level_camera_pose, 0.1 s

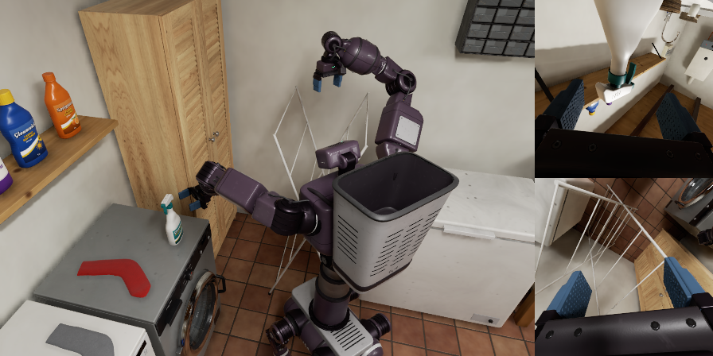R 244 583 1396, 0 100 0, -86 0 -52, 94. L -386 1094 1260, -78 0 -62, 62 0 -78, 94. Camera 1299, 0 61 80, 100 1 0
R561646599500600500414500448094 L403774565422500438562500422094

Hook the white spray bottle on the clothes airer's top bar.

L401774564423500436564500423064
